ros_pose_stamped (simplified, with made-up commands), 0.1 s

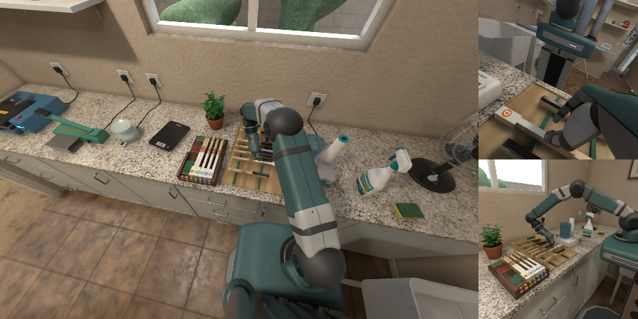R 498 163 79, -1 -37 -93, -100 3 0, 9, tips 15 30 124, 15 63 126, 7 44 74. Base. Head 10 56. Camera 10 186 757, 55 10 -83, 17 -98 0
pose: {position: {x: 0.4982, y: 0.1628, z: 0.0794}, orientation: {x: 0.684, y: -0.705, z: 0.129, w: 0.134}}
gripper: {position: 0.0087}
thumb: {thumb_x: 0.0149, thumb_y: 0.0300, thumb_z: 0.1245}
index: {index_x: 0.0151, index_y: 0.0634, index_z: 0.1256}
middle: {middle_x: 0.0066, middle_y: 0.0439, middle_z: 0.0738}
base: {forward: 0.0000, left: 0.0000, turn_left: 0.000}
head: {pan: 0.175, tilt: 0.977}

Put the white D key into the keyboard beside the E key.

pose: {position: {x: 0.4983, y: 0.1628, z: 0.0774}, orientation: {x: 0.684, y: -0.705, z: 0.130, w: 0.133}}
gripper: {position: 0.0090}
thumb: {thumb_x: 0.0150, thumb_y: 0.0306, thumb_z: 0.1245}
index: {index_x: 0.0150, index_y: 0.0630, index_z: 0.1256}
middle: {middle_x: 0.0066, middle_y: 0.0441, middle_z: 0.0735}
